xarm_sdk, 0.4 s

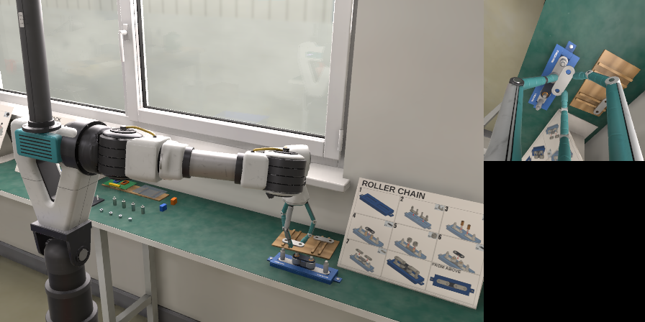R 504 -490 82, 1 -1 -100, 100 -7 1, 36, tips 0 -21 200, 24 12 199, -22 13 200. Base. Camera -847 -948 893, 84 41 -35, 44 -90 1
arm.set_servo_cartesian([503.8, -490.0, 81.9, 179.6, 0.5, 85.7])
arm.set_gripper_position(176)
arm.move_thumb(0.0, -21.4, 199.6)
arm.move_index(23.7, 11.9, 198.8)
arm.move_middle(-22.3, 13.0, 199.7)
base.move(0.0, 0.0, 0.0)

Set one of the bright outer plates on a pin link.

arm.set_servo_cartesian([496.8, -486.3, 71.2, 180.0, 0.2, 85.5])
arm.set_gripper_position(104)
arm.move_thumb(0.0, -14.0, 197.8)
arm.move_index(21.1, 6.8, 197.8)
arm.move_middle(-20.2, 7.7, 198.3)
base.move(-0.1, 0.0, 0.0)
